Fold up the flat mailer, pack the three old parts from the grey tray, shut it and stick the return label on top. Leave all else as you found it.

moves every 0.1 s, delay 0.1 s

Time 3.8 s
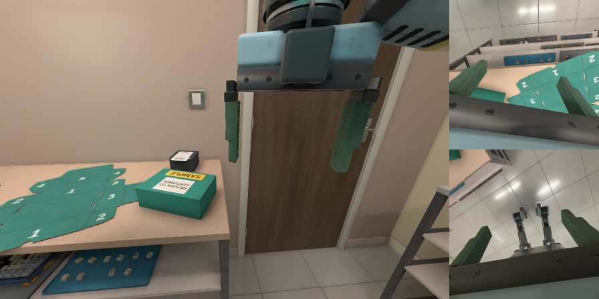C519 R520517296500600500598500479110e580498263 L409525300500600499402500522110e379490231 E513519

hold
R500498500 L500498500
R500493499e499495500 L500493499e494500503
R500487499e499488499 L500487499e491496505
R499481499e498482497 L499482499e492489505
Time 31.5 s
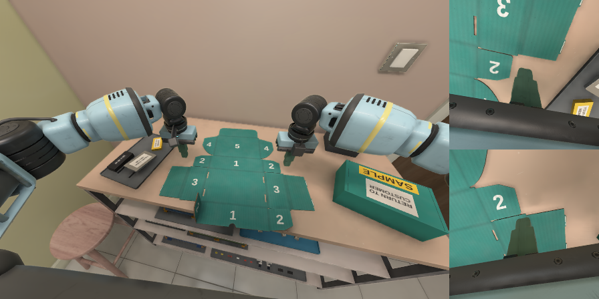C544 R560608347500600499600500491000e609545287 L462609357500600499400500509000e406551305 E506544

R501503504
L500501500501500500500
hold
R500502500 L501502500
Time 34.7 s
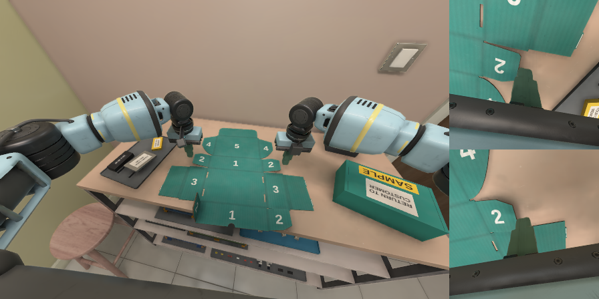C544 R561612349500600500600500491000e608547288 L465613359500600500400500509000e410553306 E506544

R501520500 L499520501
R492512501 L508512500
R487502502 L514501499
R488492501 L513492498
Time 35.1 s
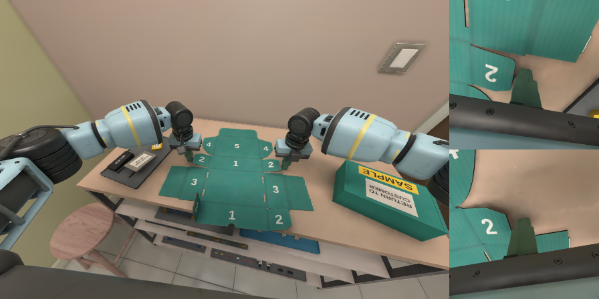C544 R559618349500600500600500491000e606550289 L467619359500600500400500509000e412555306 E506544

R491486500 L508487498
R486481501 L505490499
R480480502 L503497499
R472482503
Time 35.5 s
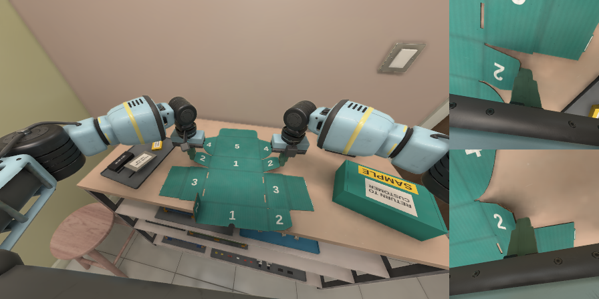C544 R554610350500600500600500491000e603547291 L469615359499600500400499509000e412554307 E506544

R465486503e478491511
R462496504500500502500e475496511
R463504504501500504500 L502498500
R467515503501500507500 L508491499
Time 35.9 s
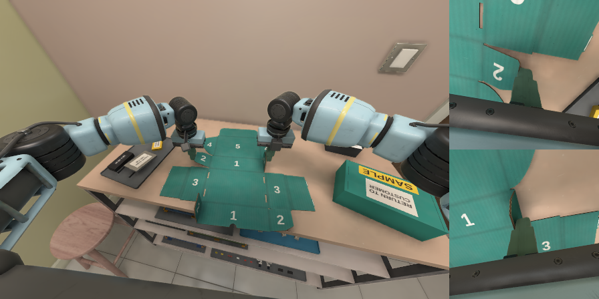C544 R539608351498600500600502491000e594546295 L470615359500600500400500509000e413554307 E506544

R472523503501500510500 L516484498
R482524502501500510500 L526481498
R490521501501500509500 L532485497
R496513501 L537495496500500499500e526496507
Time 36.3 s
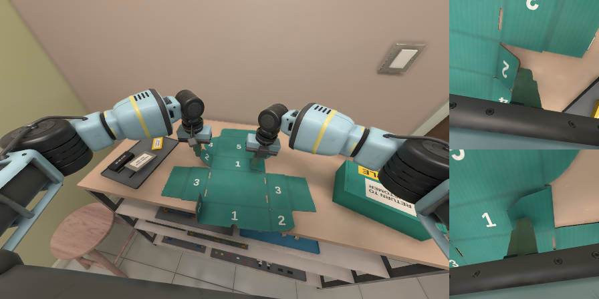C544 R530617352484599501598516491000e592554295 L479608358500600500400500509000e420551309 E506544

R499505500 L537505496500500497500e524501505
L533516497499500493500
L527522499499500489500
L518525499499500489500
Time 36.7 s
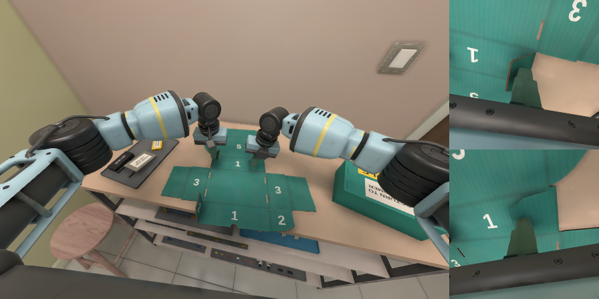C544 R530617352483598502598517491000e592554295 L494613356509600499401509509000e427555311 E506544

L510522500499500492500
L504513501
R501502500 L500503501
R507492499500500497500 L492489501501500502500
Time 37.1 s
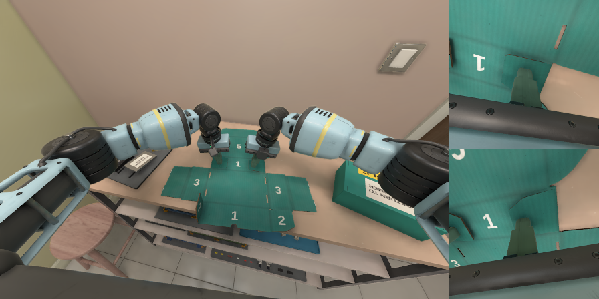C544 R530617352483598502598517491000e592554295 L496619356516599499402516509000e427559310 E506544

R515480498499500494500e505482500 L484477502501500506500
R522468498499500492500 L478467502501500508500
R525463495499500491500 L478465500501500509500
R527468487499500492500 L484469494501500509500e494477501
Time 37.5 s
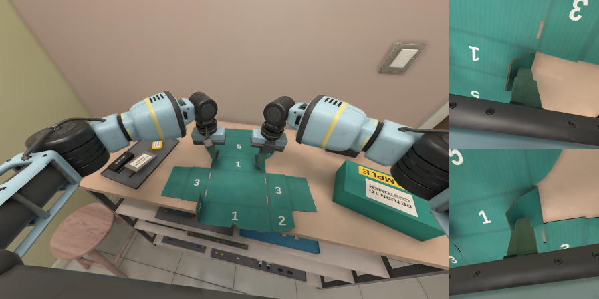C544 R538606351494600501599506491000e596546294 L488606357506600500401506509000e424551310 E506544

R528476478499500493500 L494477485500500507500
R528487465e535488482 L507486475
R527494457e542492475 L517494467
R528499452e543497471 L521499463
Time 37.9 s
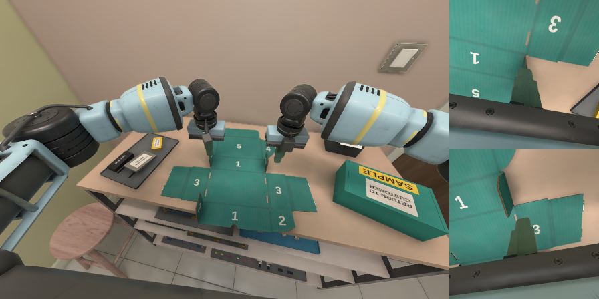C544 R550599337500600500600500491000e610540287 L490599347500600501400500509000e423546310 E506544

R527501452e539499470 L520502462
R523506451 L516506459
R518511451 L511513454
R513516453 L505519452
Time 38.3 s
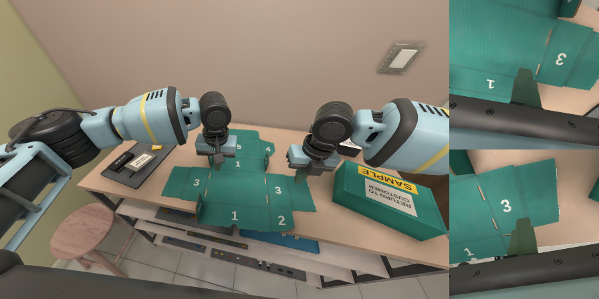C544 R561601316500600500600500491000e626541274 L497602329500600501400500509000e423549310 E506544

R509519458500500500500 L500522453
R506517467 L498520461e495510498
R504513476 L498515472
R502507487 L499508485
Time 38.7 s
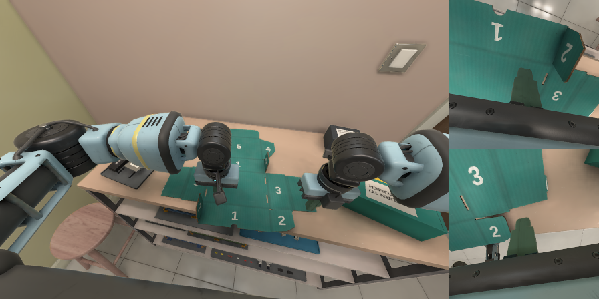C544 R564608301500600500600500491000e633545266 L497610312500600501400500509000e421553309 E506544

hold
hold
hold
R492511500e494501508 L497511501
